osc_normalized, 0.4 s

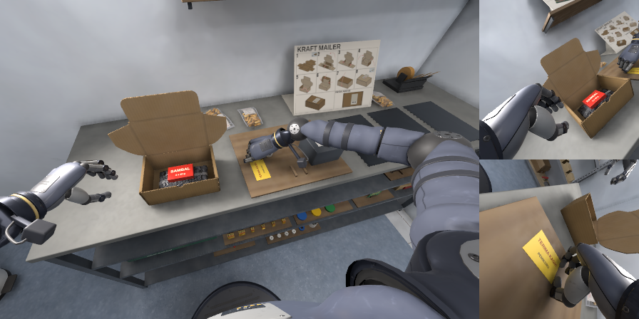R 567 -208 827, 44 4 -90, -9 100 0, 10, tips 17 29 106, 18 65 107, 6 44 74, -10 40 66, -22 39 60. L 449 223 1002, 33 -31 -89, -85 31 -42, 29, tips 15 -24 124, 21 -68 126, 4 -69 125, -12 -70 122, -28 -72 109. Base. Head -16 50. Camera 124 -21 1396, 62 -17 -77, -27 -96 0

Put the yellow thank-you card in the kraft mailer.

[-0.269, -0.027, 0.001, -0.002, -0.002, -0.044, 0.78, 0.000, 0.000, 0.000, -0.001, 0.007, 0.013, 0.000, 0.000, 0.000, 0.000, 0.000, 0.000, 0.000, 0.000, 0.000, 0.000, 0.000, 0.000, 0.000, 0.000, 0.000, 0.40, 0.000, 0.000, 0.000, 0.000, 0.000, 0.000, 0.000, 0.000, 0.000, 0.000, 0.000, 0.000, 0.000, 0.000, 0.000, 0.000, 0.000, 0.000, 0.000, 0.000]
